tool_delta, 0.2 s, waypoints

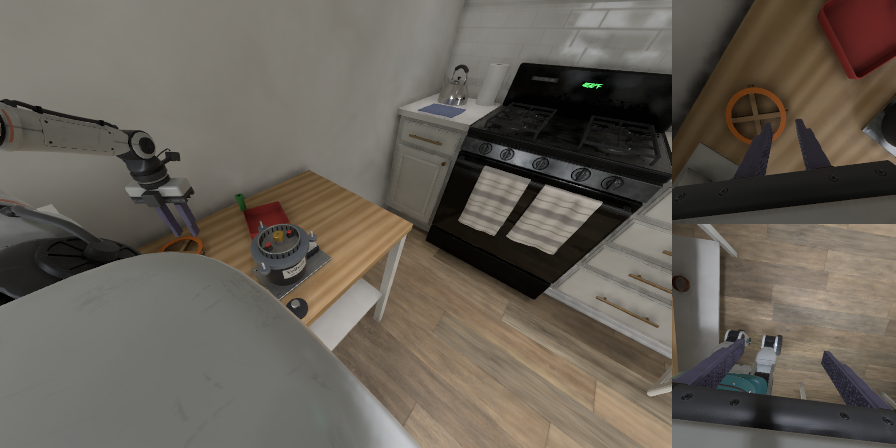R 315 208 -55, 0 100 0, 71 0 -71, 128. L -439 456 476, 0 100 0, 100 0 2, 39. Base. Head 45 42. Camera 563, 0 67 74, 100 0 0

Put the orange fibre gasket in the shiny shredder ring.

R500500500 L500500528500500500495
